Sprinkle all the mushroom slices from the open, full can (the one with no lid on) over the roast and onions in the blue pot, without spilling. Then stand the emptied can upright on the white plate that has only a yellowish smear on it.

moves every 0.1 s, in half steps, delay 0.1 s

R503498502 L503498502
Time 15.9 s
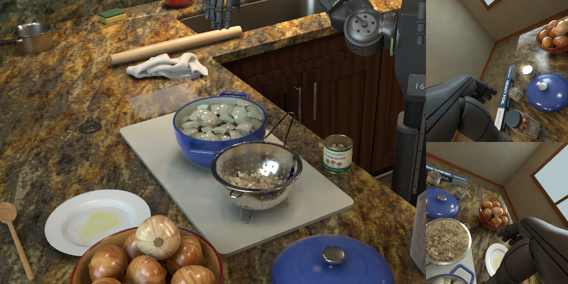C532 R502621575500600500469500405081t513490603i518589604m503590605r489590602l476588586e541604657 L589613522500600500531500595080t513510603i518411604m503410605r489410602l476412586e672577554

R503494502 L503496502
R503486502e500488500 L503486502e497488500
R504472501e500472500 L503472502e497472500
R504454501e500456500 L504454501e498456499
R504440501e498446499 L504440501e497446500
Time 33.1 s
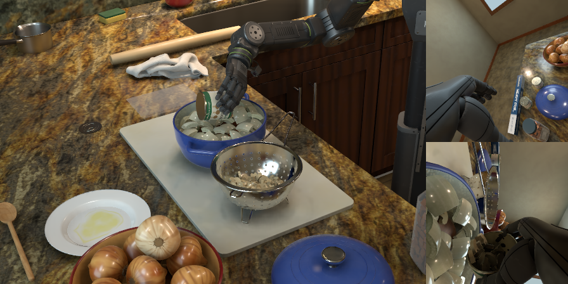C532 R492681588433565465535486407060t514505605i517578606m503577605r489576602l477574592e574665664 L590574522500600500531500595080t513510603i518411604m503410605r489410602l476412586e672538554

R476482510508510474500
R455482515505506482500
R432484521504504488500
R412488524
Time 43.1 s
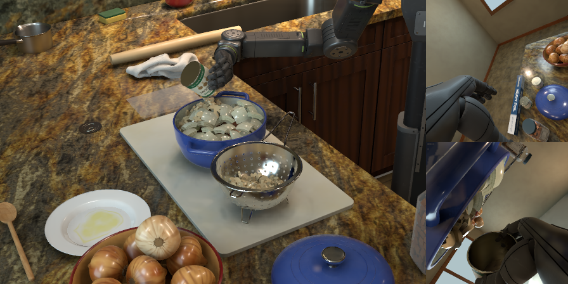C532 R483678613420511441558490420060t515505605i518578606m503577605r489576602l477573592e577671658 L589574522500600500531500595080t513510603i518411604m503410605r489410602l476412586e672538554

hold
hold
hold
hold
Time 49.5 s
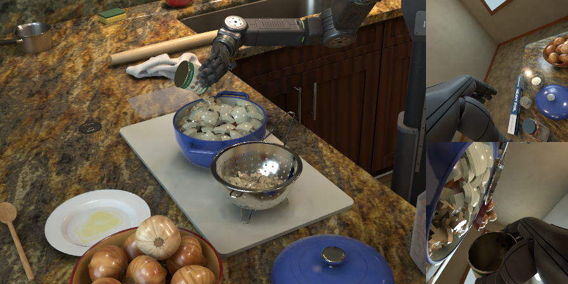C532 R479675613417535456542487410060t515505605i518578606m503577605r489576602l477573592e577665664 L589574522500600500531500595080t513510603i518411604m503410605r489410602l476412586e672538554

R483492503509540470500
R484496506507542473500e496472524
R485498507503542475500e498488510
R486498510502544477500e501504496
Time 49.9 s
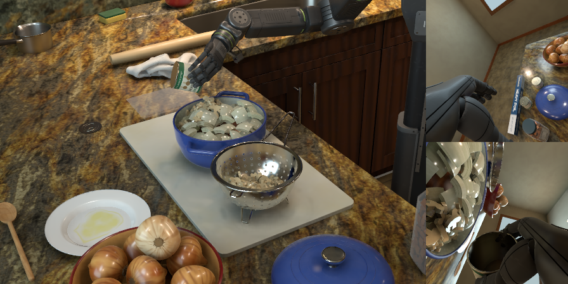C532 R476675614417550476520487403060t515505605i518578606m503577605r489576602l477573592e576659670 L589574522500600500531500595080t513510603i518411604m503410605r489410602l476412586e672538554

R488500511499546480500
R488500514498548482500
R490502515497546483500
R491502513498542486500
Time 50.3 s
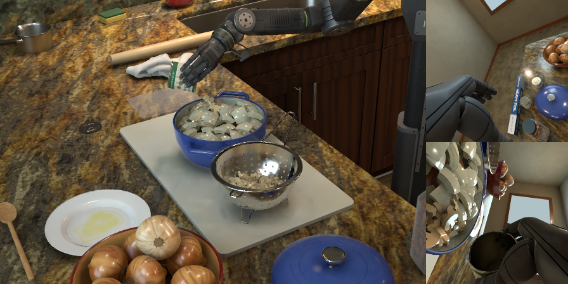C532 R474676616420560496495486401060t515505605i518578606m503577605r489576602l477573592e577659669 L589574522500600500531500595080t513510603i518411604m503410605r489410602l476412586e672538554

R495502511497532491500
R497502508499522494500
R499500504500514497500
hold
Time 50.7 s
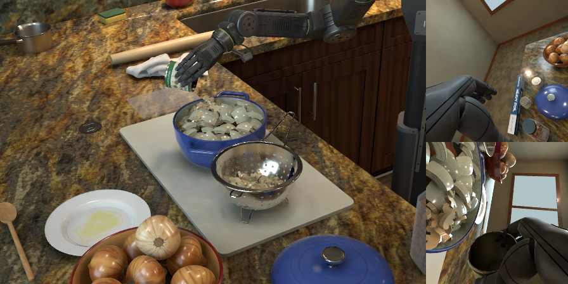C532 R473677618424564508477486404060t515505605i518578606m503577605r489576602l477573592e577663666 L589574522500600500531500595080t513510603i518411604m503410605r489410602l476412586e672538554

hold
hold
hold
hold
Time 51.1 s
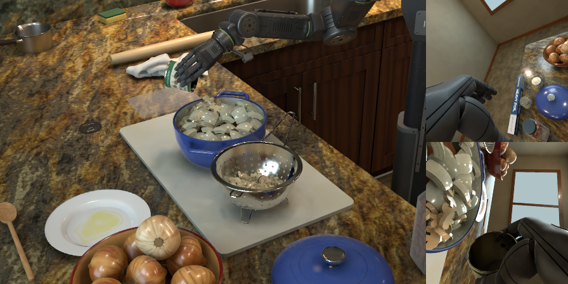C532 R473677619424564510475486404060t515505605i518578606m503577605r489576602l477573592e577664665 L589574522500600500531500595080t513510603i518411604m503410605r489410602l476412586e672538554

hold
hold
hold
hold
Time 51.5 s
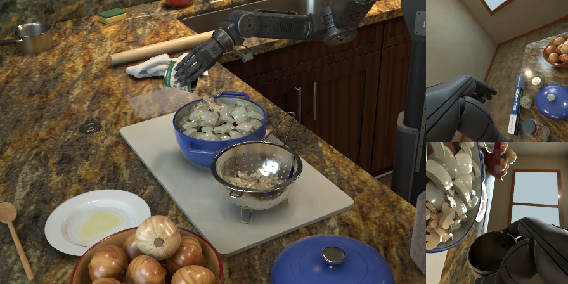C532 R473677619424564510475486404060t515505605i518578606m503577605r489576602l477573592e577664665 L589574522500600500531500595080t513510603i518411604m503410605r489410602l476412586e672538554

hold
hold
hold
hold
hold
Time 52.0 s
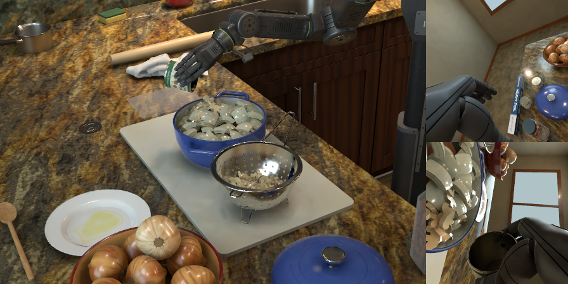C532 R473677619424564510475486404060t515505605i518578606m503577605r489576602l477573592e577664665 L589574522500600500531500595080t513510603i518411604m503410605r489410602l476412586e672538554

hold
hold
hold
hold
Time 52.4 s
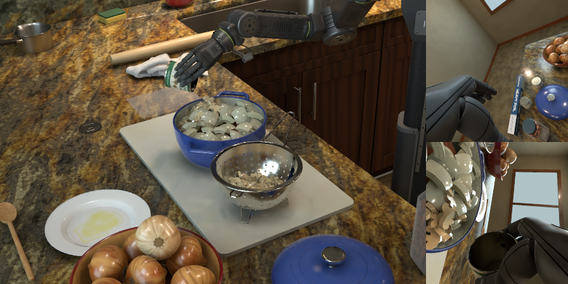C532 R473677619424564510475486404060t515505605i518578606m503577605r489576602l477573592e577664665 L589574522500600500531500595080t513510603i518411604m503410605r489410602l476412586e672538554

hold
hold
hold
hold
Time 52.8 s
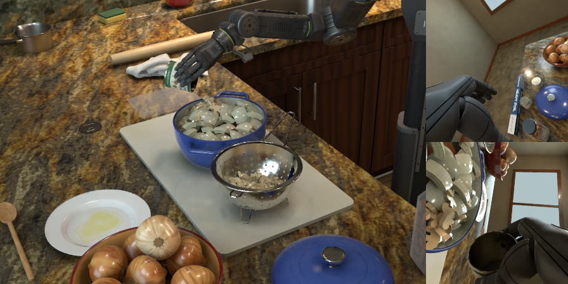C532 R473677619424564510475486404060t515505605i518578606m503577605r489576602l477573592e577664665 L589574522500600500531500595080t513510603i518411604m503410605r489410602l476412586e672538554

hold
hold
hold
hold
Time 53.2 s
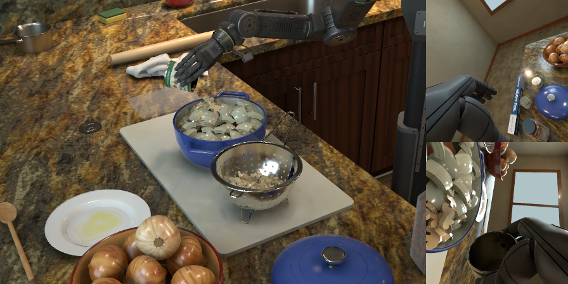C532 R473677619424564510475486404060t515505605i518578606m503577605r489576602l477573592e577664665 L589574522500600500531500595080t513510603i518411604m503410605r489410602l476412586e672538554

hold
hold
hold
hold
hold
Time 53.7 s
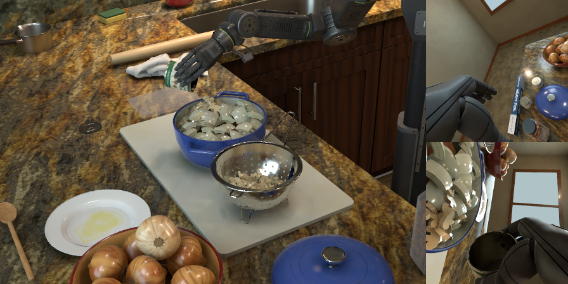C532 R473677619424564510475486404060t515505605i518578606m503577605r489576602l477573592e577664665 L589574522500600500531500595080t513510603i518411604m503410605r489410602l476412586e672538554

hold
hold
hold
hold
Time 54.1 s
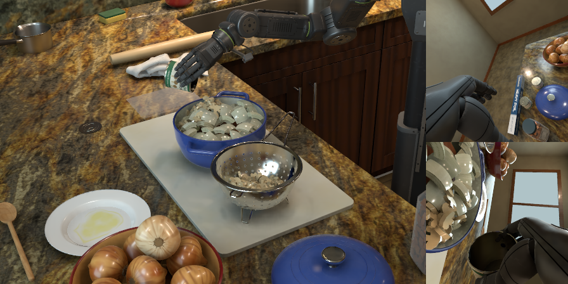C532 R473677619424564510475486404060t515505605i518578606m503577605r489576602l477573592e577664665 L589574522500600500531500595080t513510603i518411604m503410605r489410602l476412586e672538554

hold
hold
hold
hold
hold
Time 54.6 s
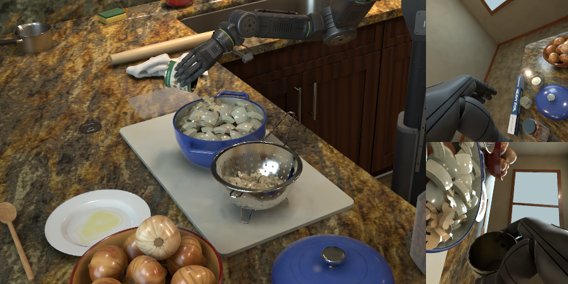C532 R473677619424564510475486404060t515505605i518578606m503577605r489576602l477573592e577664665 L589574522500600500531500595080t513510603i518411604m503410605r489410602l476412586e672538554

hold
hold
hold
hold
hold
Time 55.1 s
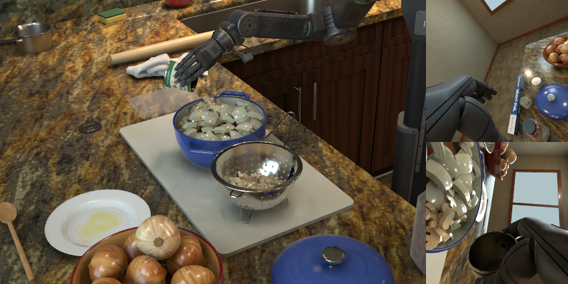C532 R473677619424564510475486404060t515505605i518578606m503577605r489576602l477573592e577664665 L589574522500600500531500595080t513510603i518411604m503410605r489410602l476412586e672538554

hold
hold
hold
hold
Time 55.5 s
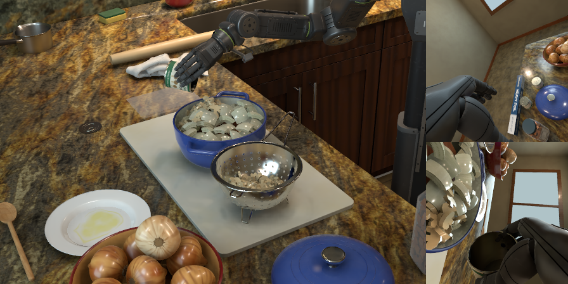C532 R473677619424564510475486404060t515505605i518578606m503577605r489576602l477573592e577664665 L589574522500600500531500595080t513510603i518411604m503410605r489410602l476412586e672538554

hold
hold
hold
hold
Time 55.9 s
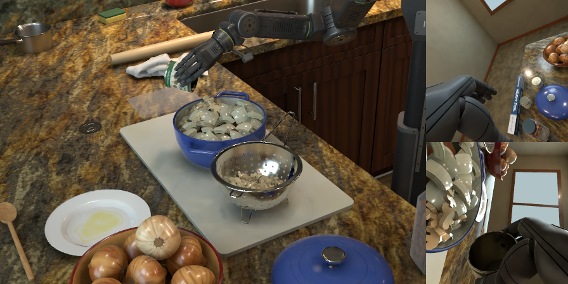C532 R473677619424564510475486404060t515505605i518578606m503577605r489576602l477573592e577664665 L589574522500600500531500595080t513510603i518411604m503410605r489410602l476412586e672538554

hold
hold
hold
hold
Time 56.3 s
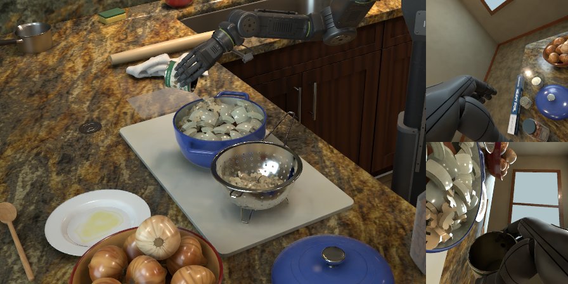C532 R473677619424564510475486404060t515505605i518578606m503577605r489576602l477573592e577664665 L589574522500600500531500595080t513510603i518411604m503410605r489410602l476412586e672538554

hold
hold
hold
hold
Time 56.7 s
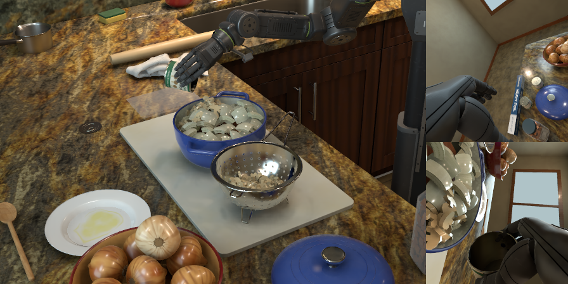C532 R473677619424564510475486404060t515505605i518578606m503577605r489576602l477573592e577664665 L589574522500600500531500595080t513510603i518411604m503410605r489410602l476412586e672538554

hold
hold
hold
hold
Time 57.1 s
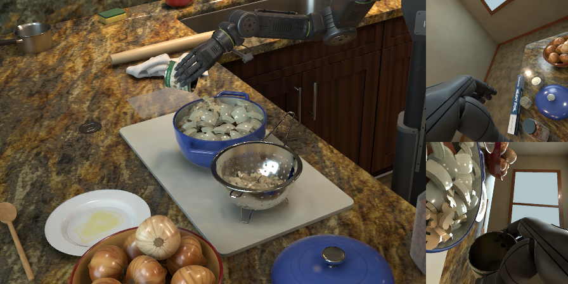C532 R473677619424564510475486404060t515505605i518578606m503577605r489576602l477573592e577664665 L589574522500600500531500595080t513510603i518411604m503410605r489410602l476412586e672538554

hold
hold
hold
hold
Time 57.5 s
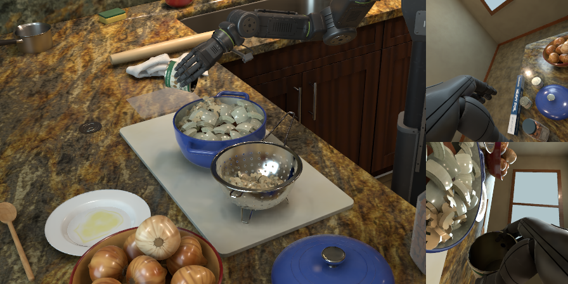C532 R473677619424564510475486404060t515505605i518578606m503577605r489576602l477573592e577664665 L589574522500600500531500595080t513510603i518411604m503410605r489410602l476412586e672538554

hold
hold
hold
hold
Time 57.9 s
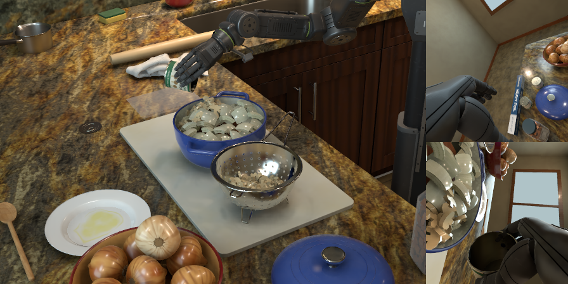C532 R473677619424564510475486404060t515505605i518578606m503577605r489576602l477573592e577664665 L589574522500600500531500595080t513510603i518411604m503410605r489410602l476412586e672538554

hold
hold
hold
hold
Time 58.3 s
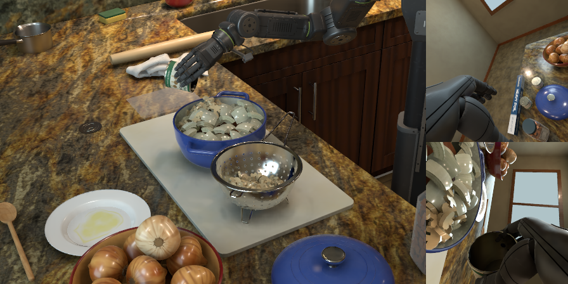C532 R473677619424564510475486404060t515505605i518578606m503577605r489576602l477573592e577664665 L589574522500600500531500595080t513510603i518411604m503410605r489410602l476412586e672538554

hold
hold
hold
hold
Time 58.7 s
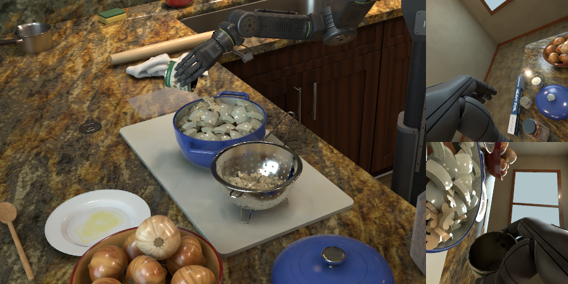C532 R473677619424564510475486404060t515505605i518578606m503577605r489576602l477573592e577664665 L589574522500600500531500595080t513510603i518411604m503410605r489410602l476412586e672538554

hold
hold
hold
hold
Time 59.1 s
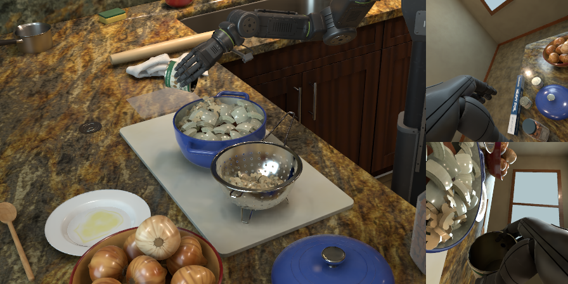C532 R473677619424564510475486404060t515505605i518578606m503577605r489576602l477573592e577664665 L589574522500600500531500595080t513510603i518411604m503410605r489410602l476412586e672538554

hold
hold
hold
hold
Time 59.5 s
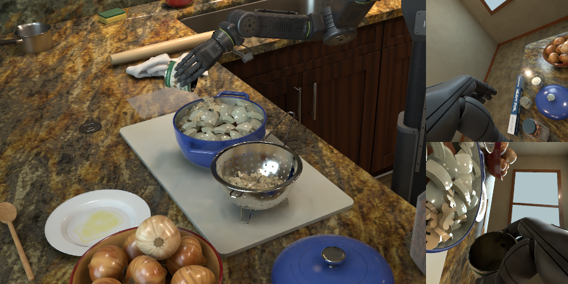C532 R473677619424564510475486404060t515505605i518578606m503577605r489576602l477573592e577664665 L589574522500600500531500595080t513510603i518411604m503410605r489410602l476412586e672538554

hold
hold
hold
hold
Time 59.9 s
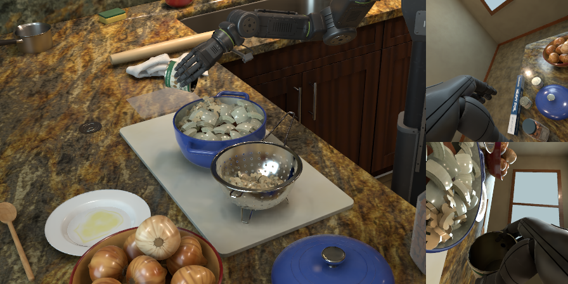C532 R473677619424564510475486404060t515505605i518578606m503577605r489576602l477573592e577664665 L589574522500600500531500595080t513510603i518411604m503410605r489410602l476412586e672538554

hold
hold
hold
hold
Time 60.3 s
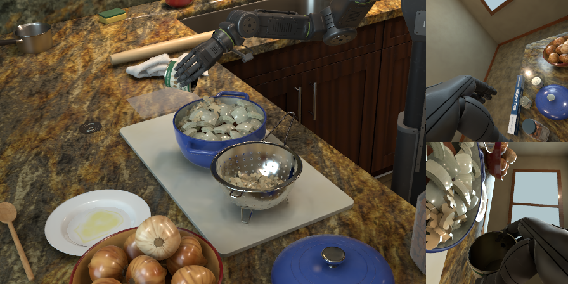C532 R473677619424564510475486404060t515505605i518578606m503577605r489576602l477573592e577664665 L589574522500600500531500595080t513510603i518411604m503410605r489410602l476412586e672538554

hold
hold
hold
hold
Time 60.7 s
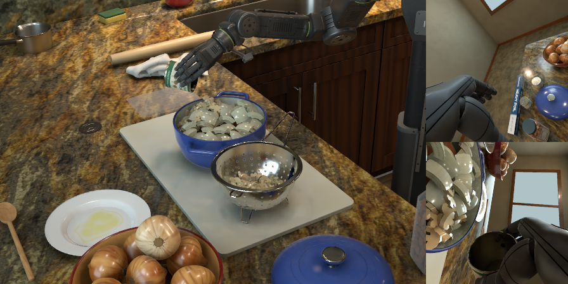C532 R473677619424564510475486404060t515505605i518578606m503577605r489576602l477573592e577664665 L589574522500600500531500595080t513510603i518411604m503410605r489410602l476412586e672538554

hold
hold
hold
hold
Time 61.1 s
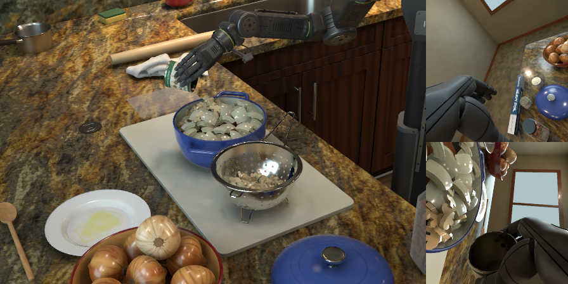C532 R473677619424564510475486404060t515505605i518578606m503577605r489576602l477573592e577664665 L589574522500600500531500595080t513510603i518411604m503410605r489410602l476412586e672538554

hold
hold
hold
hold
hold
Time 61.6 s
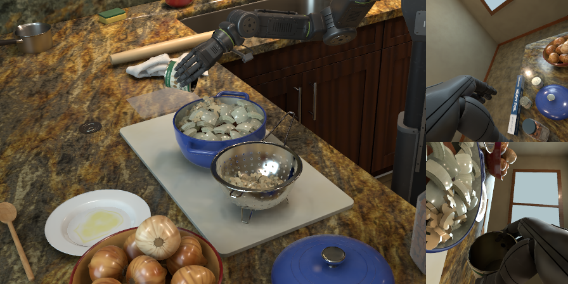C532 R473677619424564510475486404060t515505605i518578606m503577605r489576602l477573592e577664665 L589574522500600500531500595080t513510603i518411604m503410605r489410602l476412586e672538554

hold
hold
hold
hold
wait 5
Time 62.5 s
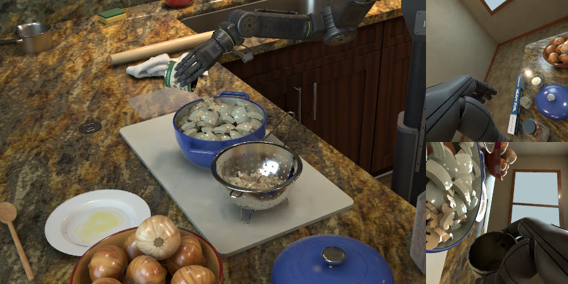C532 R473677619424564510475486404060t515505605i518578606m503577605r489576602l477573592e577664665 L589574522500600500531500595080t513510603i518411604m503410605r489410602l476412586e672538554

hold
R503500500500496500500
R502502497500492500500
R502504494500486503500
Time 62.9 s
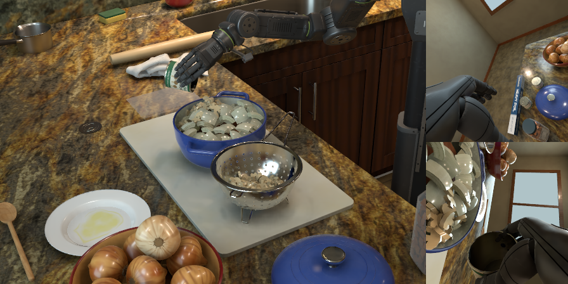C532 R473677619424564510476486404060t515505605i518578606m503577605r489576602l477573592e577664665 L589574522500600500531500595080t513510603i518411604m503410605r489410602l476412586e672538554

R501506491500482503500
R502508490501480506500
R501510491501480506500
R503510492501482506500
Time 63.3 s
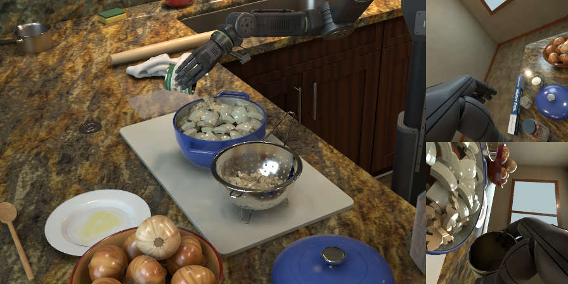C532 R473678617423563503485486402060t515505605i518578606m503577605r489576602l477573592e576661668 L589574522500600500531500595080t513510603i518411604m503410605r489410602l476412586e672538554

R503512492499484504500
R503512495499486504500
R503512495501488506500
R505512496501490506500
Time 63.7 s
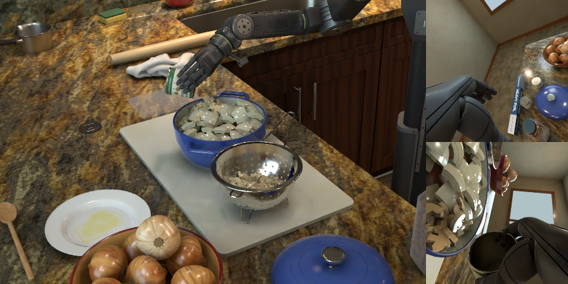C532 R473680616421561496494486401060t515505605i518578606m503577605r489576602l477573592e575659669 L589574522500600500531500595080t513510603i518411604m503410605r489410602l476412586e672538554

R507512497501492506500
R509512497499492504500
R509512497499494504500
R511512498
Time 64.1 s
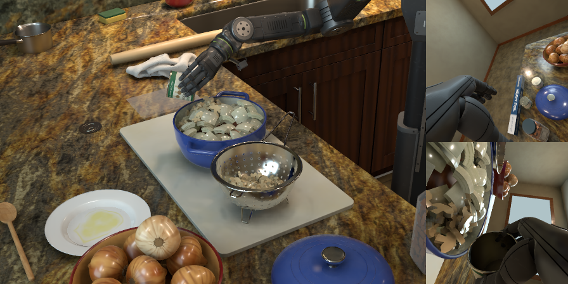C532 R473682615420559493499486401060t515505605i518578606m503577605r489576602l477573592e575659669 L589574522500600500531500595080t513510603i518411604m503410605r489410602l476412586e672538554

R511512498500496503500
R513512499
R513510499500496500500
R514508500
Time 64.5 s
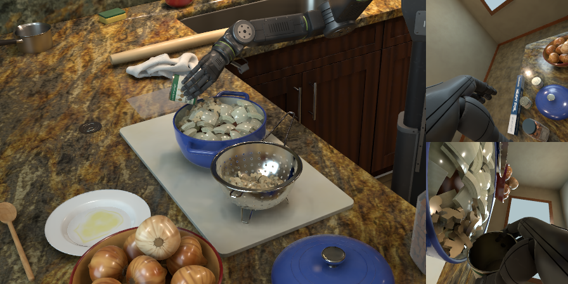C532 R475684615419558491501486401060t515505605i518578606m503577605r489576602l477573592e577660669 L589574522500600500531500595080t513510603i518411604m503410605r489410602l476412586e672538554

R516506501
R516504501500498500500
R518504503501496498500
R518502503501496496500
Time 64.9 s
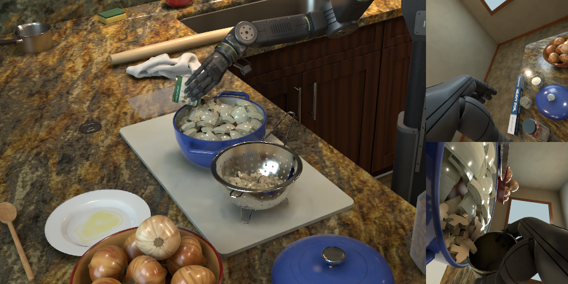C532 R476685615419558490502486401060t515505605i518578606m503577605r489576602l477573592e578660669 L589574522500600500531500595080t513510603i518411604m503410605r489410602l476412586e672538554

R518502503500496493500
R515502503499498492500
R515500503500498490500
R518500503500498490500
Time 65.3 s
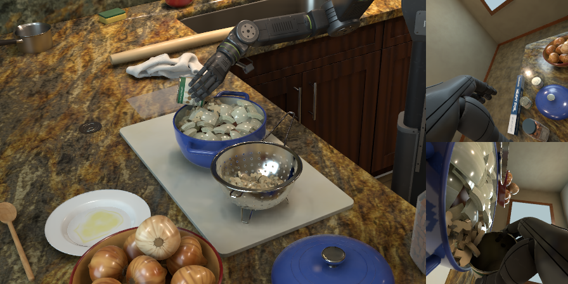C532 R479686615421561489503486401060t515505605i518577606m503577605r489576602l477573592e580660670 L589574522500600500531500595080t513510603i518411604m503410605r489410602l476412586e672538554

R518498503
R518498503500500493500
R518496503500500493500
R518496503
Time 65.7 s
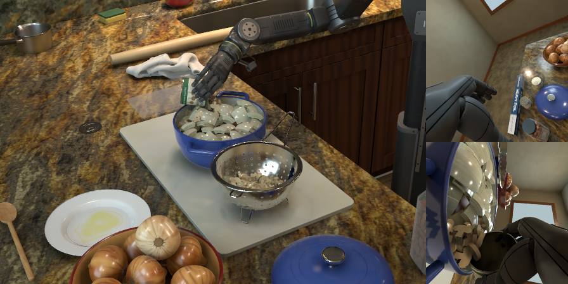C532 R481686615424564488503486401060t515505605i518578606m503577605r489576602l477573592e580658671 L589574522500600500531500595080t513510603i518411604m503410605r489410602l476412586e672538554

R518496503499500494500
R518496503501500496500
R518496503499500494500
R518496503
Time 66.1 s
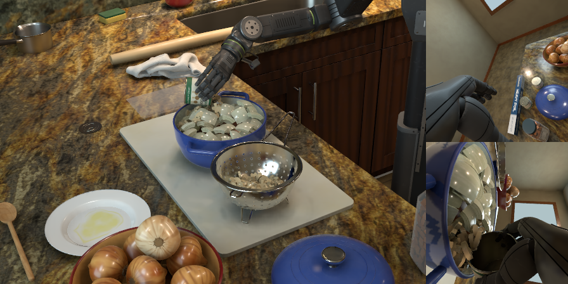C532 R484686616426567488503486401060t515505605i518577606m503577605r489576602l477573592e582657672 L589574522500600500531500595080t513510603i518411604m503410605r489410602l476412586e672538554

R516496501501500496500
R516496501501500496500
R517496500501500496500
R517498500
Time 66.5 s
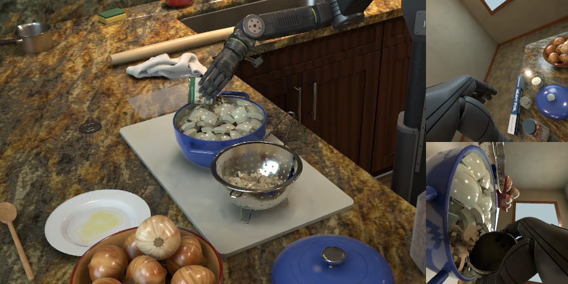C532 R486686616428568488502486401060t515505605i518577606m503577605r489576602l477573592e583656673 L589574522500600500531500595080t513510603i518411604m503410605r489410602l476412586e672538554

R517498500500500497500
R514498500
hold
hold
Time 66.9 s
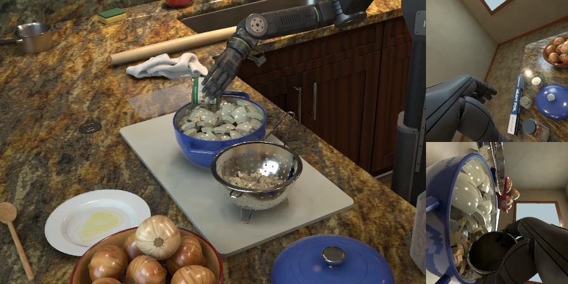C532 R488685616429569488502486401060t515505605i518577606m503577605r489576602l477573592e584655673 L589574522500600500531500595080t513510603i518411604m503410605r489410602l476412586e672538554

hold
hold
hold
hold
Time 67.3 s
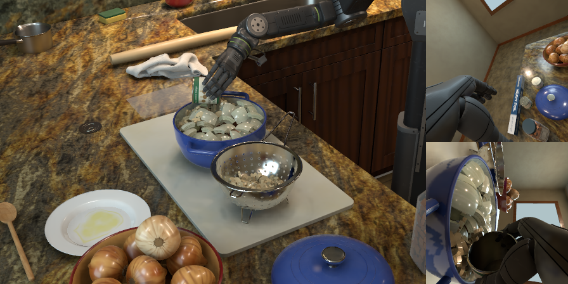C532 R488685616429570488502485401060t515505605i518577606m503577605r489576602l477573592e585655673 L589574522500600500531500595080t513510603i518411604m503410605r489410602l476412586e672538554

hold
hold
hold
hold
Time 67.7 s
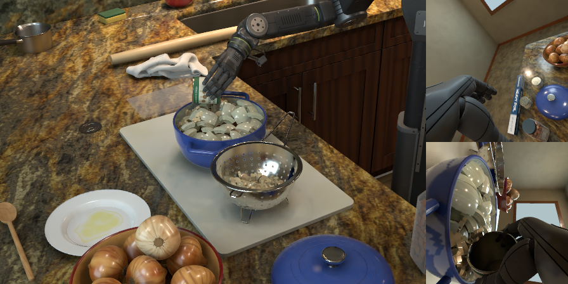C532 R488685616429570488502485401060t515505605i518577606m503577605r489576602l477573592e585655673 L589574522500600500531500595080t513510603i518411604m503410605r489410602l476412586e672538554

hold
hold
hold
hold
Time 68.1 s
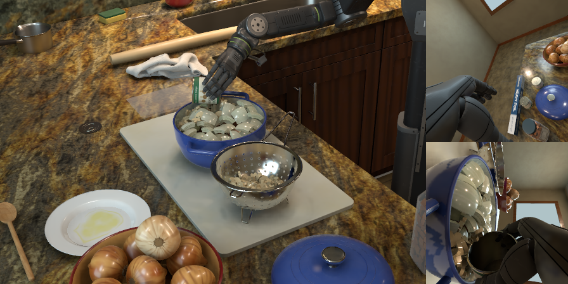C532 R488685616429570488502485401060t515505605i518577606m503577605r489576602l477573592e585655673 L589574522500600500531500595080t513510603i518411604m503410605r489410602l476412586e672538554

hold
hold
hold
hold
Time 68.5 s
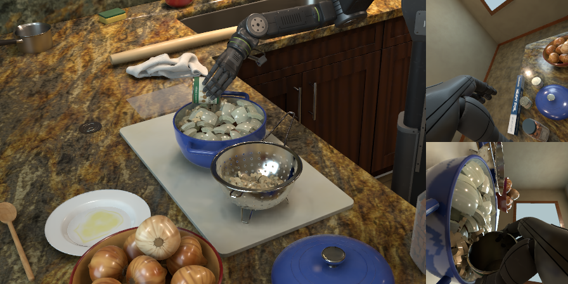C532 R488685616429570488502485401060t515505605i518577606m503577605r489576602l477573592e585655673 L589574522500600500531500595080t513510603i518411604m503410605r489410602l476412586e672538554

hold
hold
hold
hold
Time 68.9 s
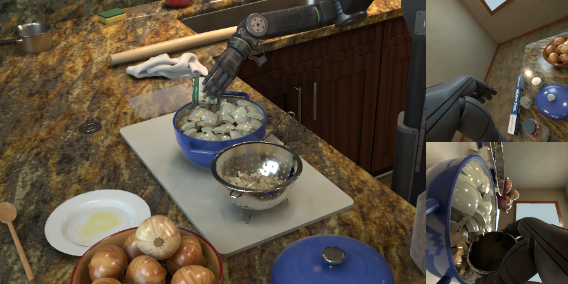C532 R488685616429570488502485401060t515505605i518578606m503577605r489576602l477573592e585655673 L589574522500600500531500595080t513510603i518411604m503410605r489410602l476412586e672538554

hold
hold
hold
hold
